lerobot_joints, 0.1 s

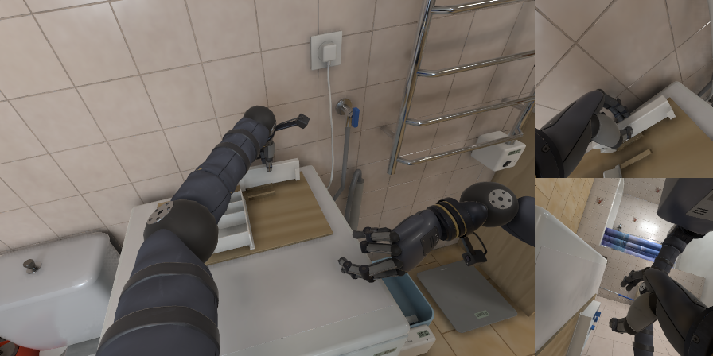R joints 33 42 -49 115 114 -49 -132, 421 10 129, 49 79 -37, -82 56 12, 64, tips 15 7 124, 24 87 125, 7 86 125, -10 40 66, -22 39 59. L joints 75 11 -68 41 45 -60 37, 777 132 80, 0 0 -100, -100 -6 0, 12, tips 15 -33 123, 23 -60 125, 6 -60 125, -10 -40 63, -21 -39 56. Torso joints 684. Base. Camera 148 146 548, 77 -1 -63, -11 -99 -12
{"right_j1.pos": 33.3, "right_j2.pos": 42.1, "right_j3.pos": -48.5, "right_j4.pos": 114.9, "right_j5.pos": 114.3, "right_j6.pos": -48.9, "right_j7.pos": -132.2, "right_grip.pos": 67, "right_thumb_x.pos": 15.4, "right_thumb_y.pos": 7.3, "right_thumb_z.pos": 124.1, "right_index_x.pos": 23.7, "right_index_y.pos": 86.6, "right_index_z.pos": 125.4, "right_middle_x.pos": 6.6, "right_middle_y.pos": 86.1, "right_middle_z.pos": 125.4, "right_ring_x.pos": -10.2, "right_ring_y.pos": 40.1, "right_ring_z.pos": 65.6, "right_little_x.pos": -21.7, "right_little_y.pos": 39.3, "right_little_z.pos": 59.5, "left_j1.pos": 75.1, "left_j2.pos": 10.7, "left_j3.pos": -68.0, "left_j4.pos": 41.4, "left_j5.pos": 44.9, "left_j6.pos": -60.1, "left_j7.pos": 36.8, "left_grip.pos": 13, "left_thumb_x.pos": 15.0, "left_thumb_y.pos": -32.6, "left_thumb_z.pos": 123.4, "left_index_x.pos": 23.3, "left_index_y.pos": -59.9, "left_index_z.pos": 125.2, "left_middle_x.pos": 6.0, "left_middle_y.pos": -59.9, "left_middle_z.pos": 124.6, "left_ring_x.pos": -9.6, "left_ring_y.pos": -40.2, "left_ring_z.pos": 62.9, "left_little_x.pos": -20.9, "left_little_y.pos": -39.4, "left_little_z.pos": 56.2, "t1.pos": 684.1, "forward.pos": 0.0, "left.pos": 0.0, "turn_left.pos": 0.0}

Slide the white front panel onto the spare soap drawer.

{"right_j1.pos": 33.3, "right_j2.pos": 42.1, "right_j3.pos": -48.5, "right_j4.pos": 114.9, "right_j5.pos": 114.3, "right_j6.pos": -48.9, "right_j7.pos": -132.3, "right_grip.pos": 67, "right_thumb_x.pos": 15.4, "right_thumb_y.pos": 7.2, "right_thumb_z.pos": 124.1, "right_index_x.pos": 23.2, "right_index_y.pos": 86.5, "right_index_z.pos": 125.2, "right_middle_x.pos": 6.6, "right_middle_y.pos": 86.2, "right_middle_z.pos": 125.5, "right_ring_x.pos": -10.2, "right_ring_y.pos": 40.0, "right_ring_z.pos": 65.6, "right_little_x.pos": -21.5, "right_little_y.pos": 38.8, "right_little_z.pos": 59.1, "left_j1.pos": 76.4, "left_j2.pos": 11.1, "left_j3.pos": -67.3, "left_j4.pos": 42.5, "left_j5.pos": 45.3, "left_j6.pos": -62.1, "left_j7.pos": 36.4, "left_grip.pos": 0, "left_thumb_x.pos": 17.1, "left_thumb_y.pos": -52.0, "left_thumb_z.pos": 116.5, "left_index_x.pos": 21.9, "left_index_y.pos": -50.3, "left_index_z.pos": 121.8, "left_middle_x.pos": 5.6, "left_middle_y.pos": -51.1, "left_middle_z.pos": 120.5, "left_ring_x.pos": -9.7, "left_ring_y.pos": -40.2, "left_ring_z.pos": 60.8, "left_little_x.pos": -20.4, "left_little_y.pos": -39.7, "left_little_z.pos": 54.0, "t1.pos": 684.1, "forward.pos": 0.0, "left.pos": 0.0, "turn_left.pos": 0.0}
